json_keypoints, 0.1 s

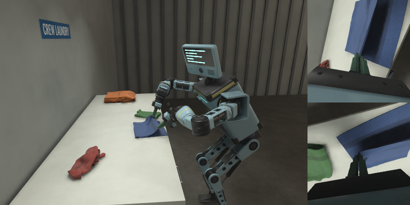R 545 -143 879, 36 4 -93, 3 100 6, 5. L 530 78 872, 73 -28 -62, -66 -5 -75, 4. Base. Camera 714 1461 1489, -10 -95 -29, -99 11 -2
{"right": {"points": [502.2, -148.0, 990.4, 544.9, -155.0, 877.8, 545.7, -130.2, 879.3]}, "left": {"points": [442.0, 111.9, 946.3, 522.2, 77.3, 863.1, 537.7, 78.5, 880.9]}, "base": [0.0, 0.0, 0.000]}

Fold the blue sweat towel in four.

{"right": {"points": [483.3, -149.9, 972.8, 525.0, -156.8, 859.8, 525.8, -132.7, 861.2]}, "left": {"points": [419.4, 109.9, 924.9, 502.7, 75.3, 844.7, 518.5, 76.6, 864.6]}, "base": [-0.2, 0.1, 0.000]}
